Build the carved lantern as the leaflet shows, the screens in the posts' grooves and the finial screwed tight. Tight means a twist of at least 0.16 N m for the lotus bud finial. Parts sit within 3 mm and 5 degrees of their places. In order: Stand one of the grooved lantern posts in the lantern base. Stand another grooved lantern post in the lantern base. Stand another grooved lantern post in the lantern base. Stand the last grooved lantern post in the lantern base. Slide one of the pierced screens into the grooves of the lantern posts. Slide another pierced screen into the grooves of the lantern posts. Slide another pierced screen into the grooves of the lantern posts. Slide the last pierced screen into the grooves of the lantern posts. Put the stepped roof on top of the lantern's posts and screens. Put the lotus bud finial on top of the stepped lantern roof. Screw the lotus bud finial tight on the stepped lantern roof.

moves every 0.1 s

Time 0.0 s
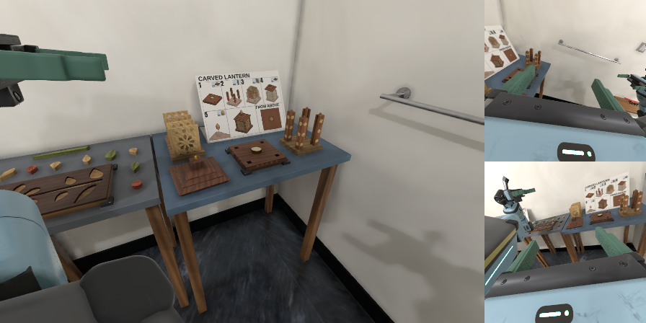C533 R563536261434507575575509565110e604594173 L459507316588512547548496412110e382571309 E543533

hold
R500498500 L500498500
R500492500e502490496 L500493499e503494504
R499485499e502480493 L499486499e505487506
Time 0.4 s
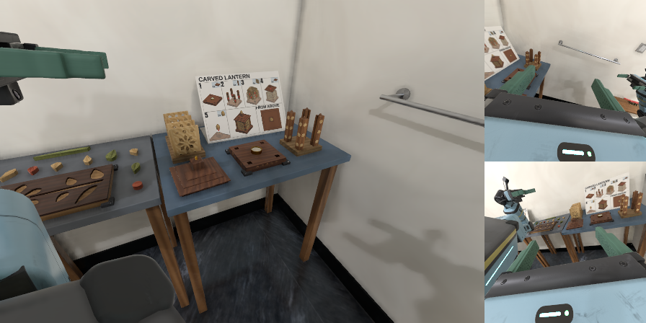C533 R564535261434507575575508565110e605594174 L460507316588512547548496412110e383571310 E543533

R499479499e502474493 L499479499e505481505
R500475500e503472495 L500475500e503476505
R501472500501500499500e504470497 L500472500500500500500e502473505
R500473500e503472498 L500473500e502474504
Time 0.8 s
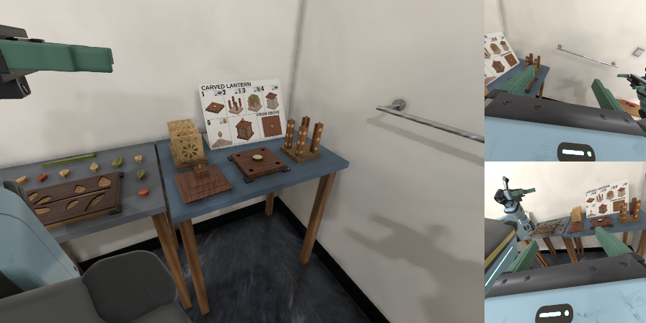C533 R565533263434507575575507565110e608592173 L461505318588511547548496412110e386570314 E543533

R499477499e500475497 L500477499501500500500e502478502
R500479500e499477496 L500479499e502481501
R500478500e499475496 L500478500e502479501
R500477500e499474496 L500477500e501478501
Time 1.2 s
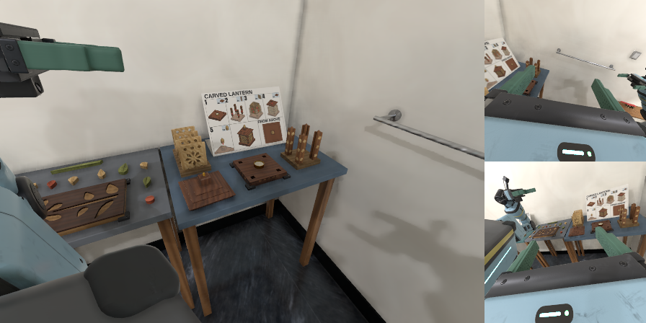C533 R567534265434507575575507565110e610591174 L463505320588511547548497412110e389570317 E543533

R500478500e499475495 L500478500e501479501
R500479500e498476495 L500479500e502480500
R500479500e497475495 L500479500e502480500
R501481500e496476493 L501481500e503482500
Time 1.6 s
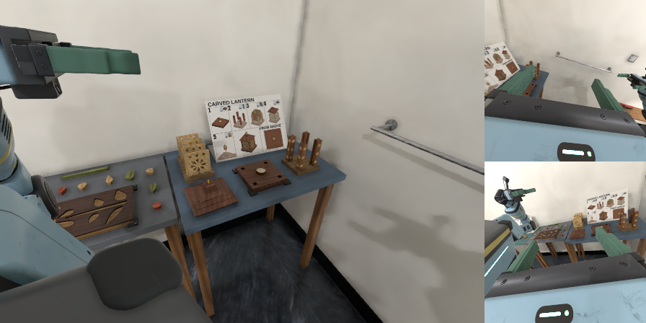C533 R570535268434507575575507565110e612590176 L466507323588511547548497412110e392572321 E543533

R501487501e494479491 L501486501499500500500e505488499
R501496501499500501500e495487492 L502494501e505495500
R501501501 L502500502e504499501
L501501501
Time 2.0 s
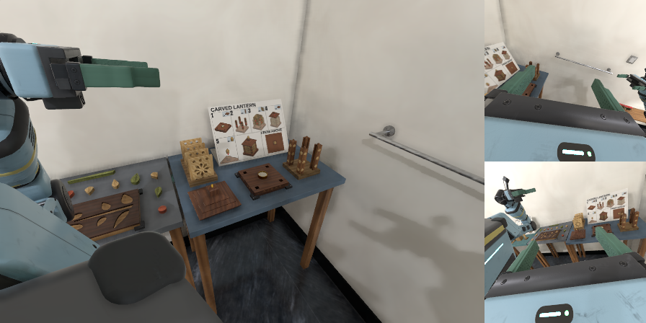C533 R573539271434507575575509565110e612590175 L469511326587512547548496412110e396575323 E543533

hold
hold
hold
B501500502
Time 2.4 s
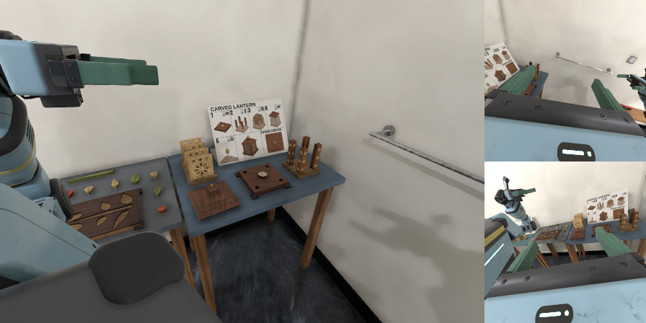C533 R572539271434507575575508565110e612590175 L469510326587511547548496412110e396574323 E543533

B506502509
B513504520
B519507531
B525509540
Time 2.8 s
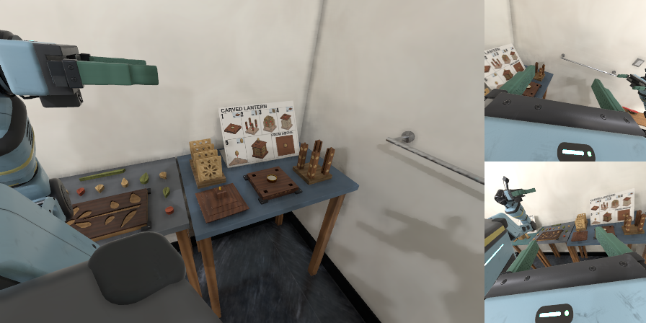C533 R572539271434507575575508565110e611590172 L469510326587511547548496412110e397574323 E543533

B531511549
B536513557
B540514564
B544516570
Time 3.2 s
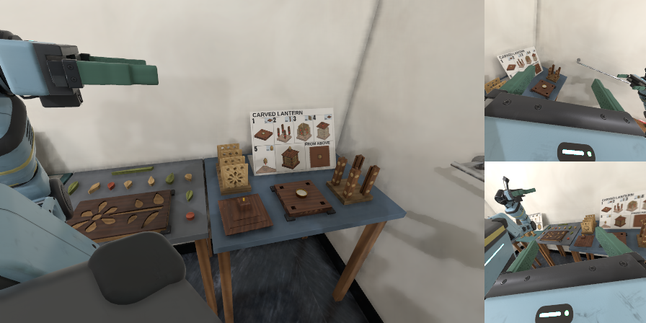C533 R572539271434507575575508565110e610590170 L469510326587511547548496412110e398574323 E543533

B546518575
B548519578
B549519579
B550519580
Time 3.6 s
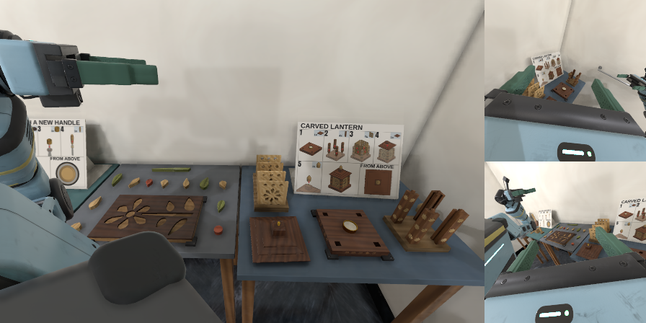C533 R572539271434507575575508565110e610590169 L469510326588511547548496412110e398574323 E543533

B549519580
B548518578
B545517573
B542516569
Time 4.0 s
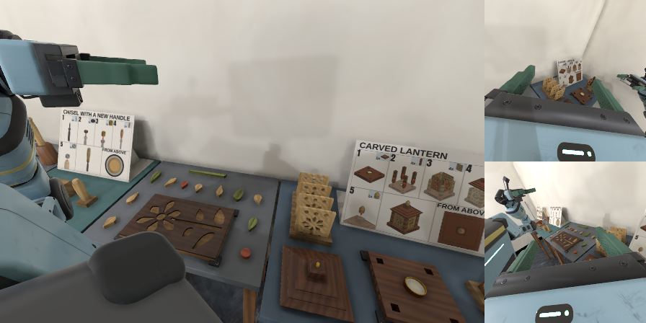C533 R572539271434507575575508565110e610590169 L469510326588511547548496412110e398574323 E543533

B539515563
B534512555
B529510546
B523508537
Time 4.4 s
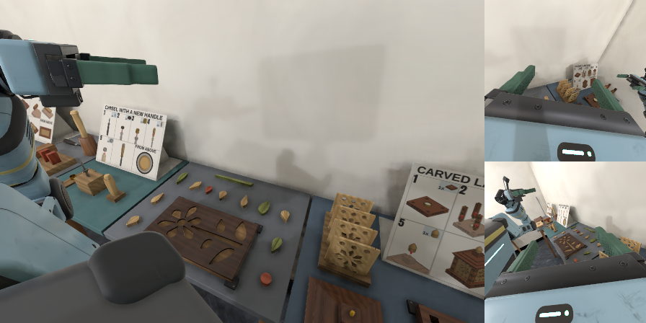C533 R572539271434507575575509565110e611590172 L469510326588511547548496412110e397574323 E543533

B517506527
B511503517
B504501507
hold
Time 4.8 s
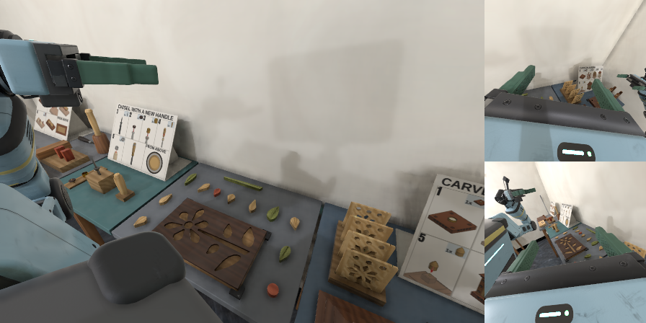C533 R572539271434507575575509565110e612590175 L469510326588511547548496412110e396574323 E543533

hold
hold
hold
hold
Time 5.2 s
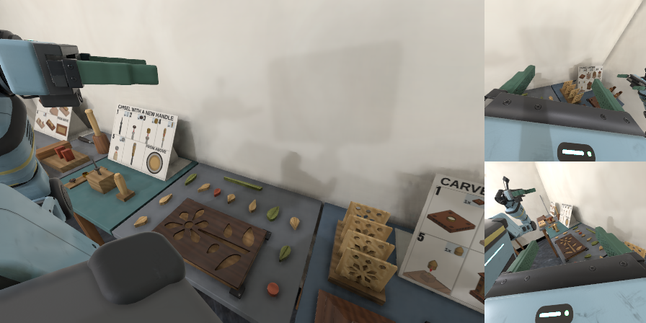C533 R572539270434507575575508565110e612590175 L469510326588511547548496412110e396574323 E543533

hold
hold
E492503
E469512
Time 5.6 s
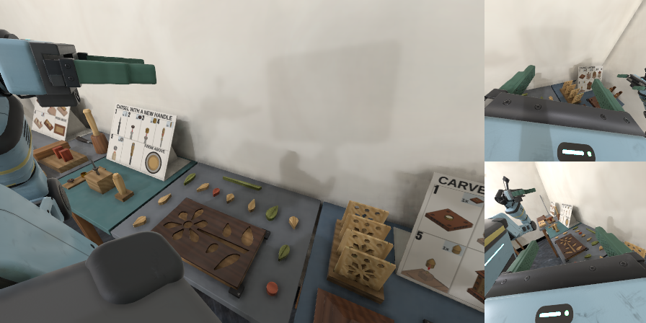C533 R572538272433507574574508566110e613590177 L467510325587511548549496413110e395574321 E542533

E436524
E403537
E379547
E369551
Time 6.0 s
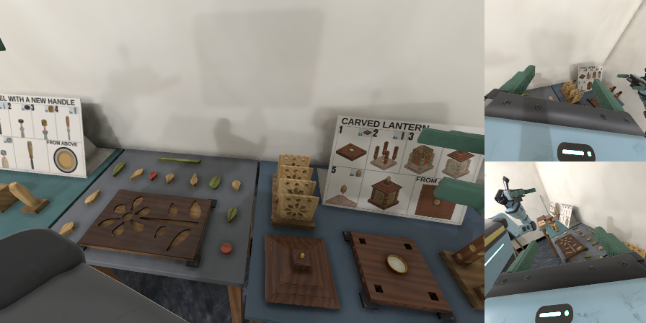C542 R548535298409507541542508590110e624586227 L431506306560511579580496440110e366571273 E519542

E375548
E397539
E432526
hold
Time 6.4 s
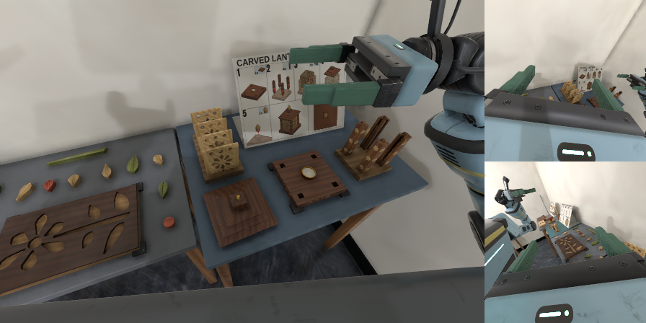C551 R515531313400507500501508600110e613583280 L405503272523511597597496478110e359567216 E495551

hold
hold
hold
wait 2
R504503502499502499500 L500505504498500499500
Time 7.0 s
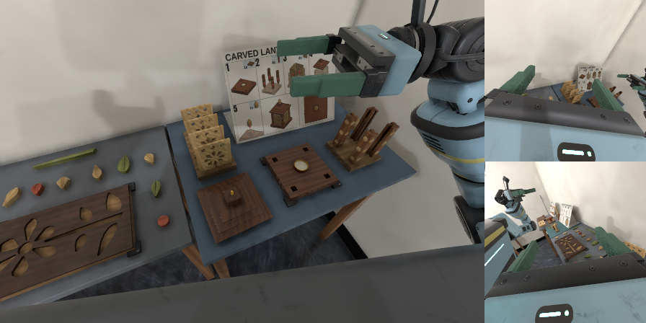C552 R513531314400507498498508600110e612583283 L404503270520511597598496480110e360567212 E493552

R510507504499504497460 L499511509496500498460
R518512507498507495460 L498519515492500496460
R525517510497510494460 L498526521489500494460
R532521513496513492466 L498534526486500493500
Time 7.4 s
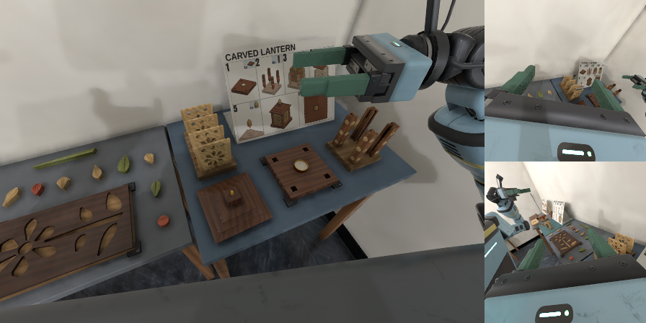C552 R520536317401513507509511599075e619581277 L403510276521521596597488481110e361570212 E493552

R536524515495514491500 L499540529485500492500
R538525516495515490500 L501544529484500492460
R538525516495515490500 L503546527483500493462
R538525516495515490500 L505547524483500493500
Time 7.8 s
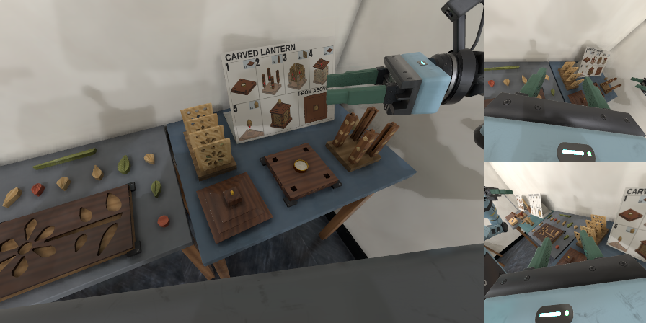C552 R536547324408528527532515593055e632575263 L403529288525540588595473486065e362573210 E493552

R539526516495516490500 L508548522484500493500
R539526515495516490500 L511549521484501494500
R539525515495515490500 L514549519484501495500
R540525515495515490500e512482479 L518548518485501495500
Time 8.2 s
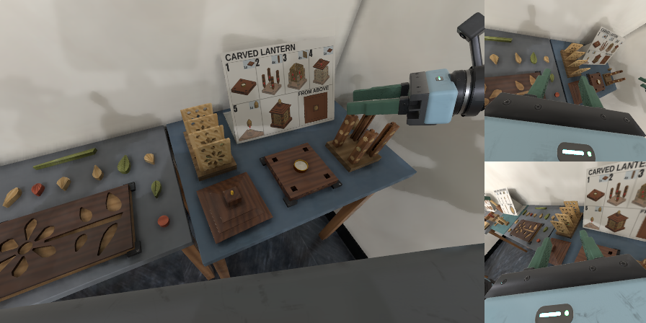C552 R553558331421543544555516582055e641566251 L408550298530558576592461493055e362572208 E493552

R539525515495515490500e509486483 L521545516486501496500e492477500
R532521512495513491500e505491488 L521536512489502498500e490471503
R527516509496511493500e503495492 L519527509492502498500e492468505
R524515508497509494500e502498493 L518522509494502499500
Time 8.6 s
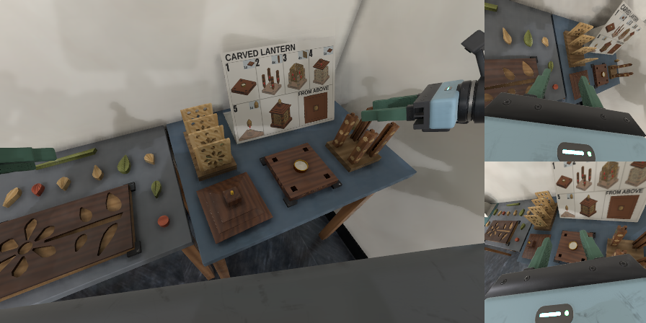C552 R567567336437555555572513569055e643562246 L416567303535568564590456498055e358561209 E493552

R520512507498508495500 L514518507495501499500e491441502
R516509505498506496500 L510513506496500500500e494421501
R513508504498505496500 L511509505497501500500e502426509
R512507504499505497500 L513507505498502500500e506446515
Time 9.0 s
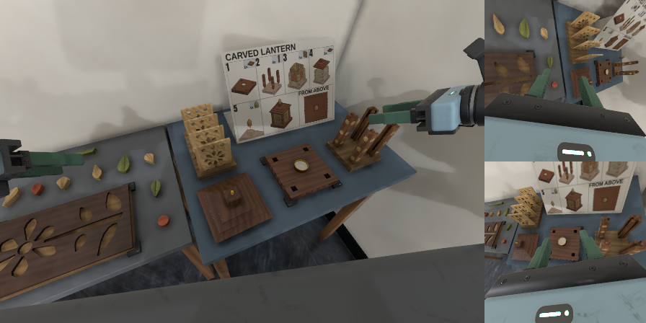C552 R575571338446561559579510561055e644561244 L422574306536572559590456500055e356532211 E493552

R512508504499505497500 L513508505498502500500e507462518
R512508504498504497500 L512508505498501501500
R512507504498504497500 L511508505498501501500
R519512506498507495500 L519509509498502502500
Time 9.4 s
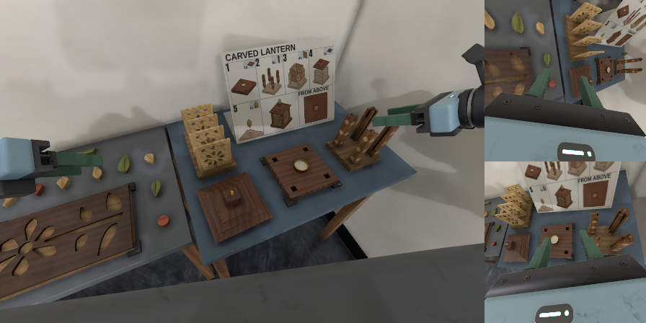C552 R580575340453564561583508555055e644561243 L427578308537575555590457499055e359518220 E493552

R529519510497511493500 L532511515498504504500
R531524512496512493500 L543508519499506506500
R525526512497510494500 L546500520502506508500
R515527510498506496500 L543491520505505510500
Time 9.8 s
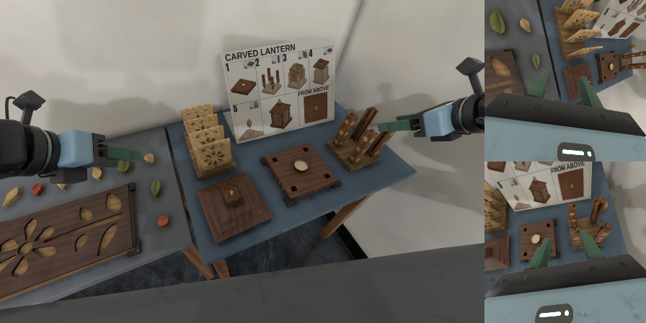C552 R591584345469571563591502542055e644559243 L444581315534578552593464492055e372502242 E493552

R506527509499503498500 L540484520508505512500e533484540
R500525508 L536479519510504513500e527494534
R498523507 L532476518511503514500e524498530
R497517505 L525475515511503513500e521497523
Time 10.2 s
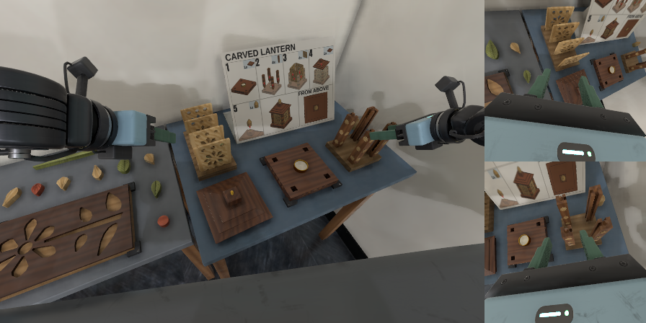C552 R593595349472572563592501539055e644561245 L460573323523577560597485483055e385497258 E493552

R498512503500501500500 L520479512511502511500e520495517
R499505502 L514483509509501508500e514498513
L509489506505501506500e506506511
L504493504503501503500e501506506
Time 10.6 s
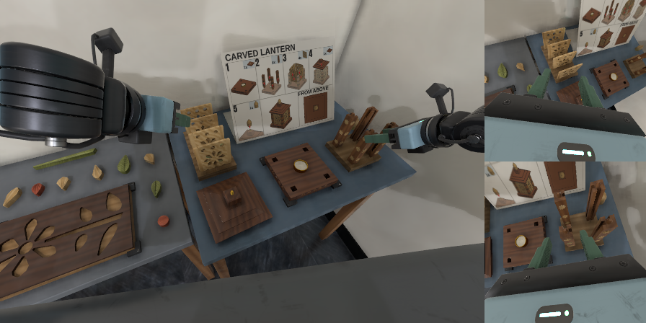C552 R592598350473572564592501539055e642564246 L467566327515571569598500479055e391497265 E493552

R499501500 L501500501501500501500e499505503
L500499500e499501500
hold
hold
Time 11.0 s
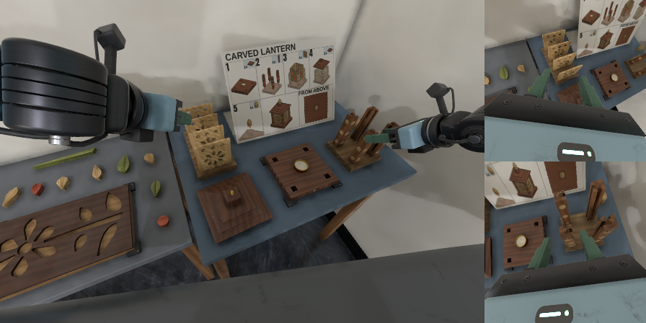C552 R592598350473572564592501539055e643564246 L468565328514571570598501479055e391498265 E493552

hold
R500502501500500500489
R499505503
R498508506
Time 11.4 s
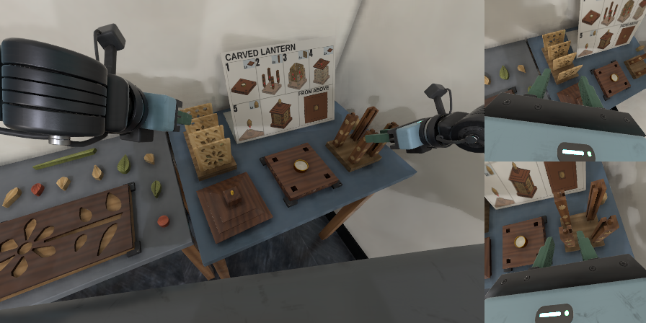C552 R592600350473572564592501539044e642565247 L468565328514571570598501479055e391498265 E493552

R497510509
R497512510
R497513510
R497512510
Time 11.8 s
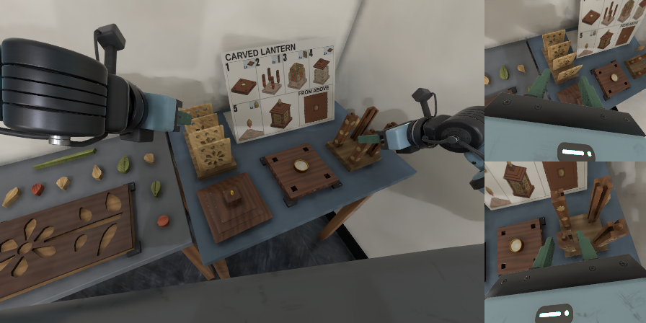C552 R590605355473572564592501539044e639572250 L468565328514571569598501479055e391498265 E493552

R497511509
R497509507
R499505505
R500503502
